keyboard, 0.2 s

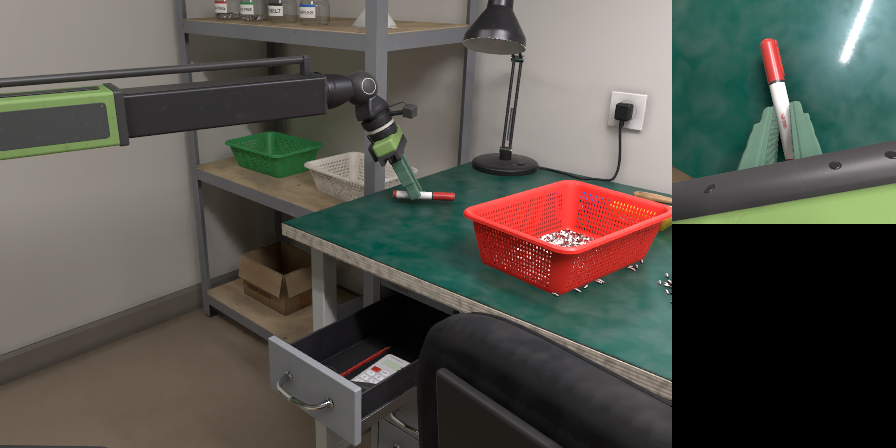R 170 448 1356, 47 88 -2, -21 9 -97, 15. Camera 730, 0 36 93, 100 1 0

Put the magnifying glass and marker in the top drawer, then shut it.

> r21 x15
